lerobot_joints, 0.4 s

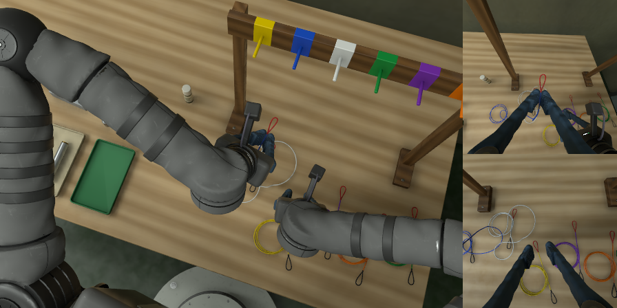R joints 101 26 -122 131 -150 78 -100, 431 -60 104, 40 11 -91, 26 -97 0, 26. L joints 122 26 -110 135 -137 90 81, 464 50 295, 61 -5 -79, -9 -100 0, 0. Camera 178 -36 1142, 26 15 -95, 44 -90 -2
{"right_j1.pos": 101.0, "right_j2.pos": 26.2, "right_j3.pos": -121.9, "right_j4.pos": 131.4, "right_j5.pos": -150.0, "right_j6.pos": 78.0, "right_j7.pos": -100.3, "right_grip.pos": 21, "left_j1.pos": 122.0, "left_j2.pos": 26.1, "left_j3.pos": -109.5, "left_j4.pos": 134.6, "left_j5.pos": -137.2, "left_j6.pos": 89.8, "left_j7.pos": 81.2, "left_grip.pos": 0}

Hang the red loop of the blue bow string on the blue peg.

{"right_j1.pos": 101.0, "right_j2.pos": 26.2, "right_j3.pos": -121.9, "right_j4.pos": 131.4, "right_j5.pos": -150.0, "right_j6.pos": 78.0, "right_j7.pos": -100.3, "right_grip.pos": 21, "left_j1.pos": 132.9, "left_j2.pos": 17.0, "left_j3.pos": -110.1, "left_j4.pos": 136.1, "left_j5.pos": -147.1, "left_j6.pos": 102.8, "left_j7.pos": 92.2, "left_grip.pos": 0}
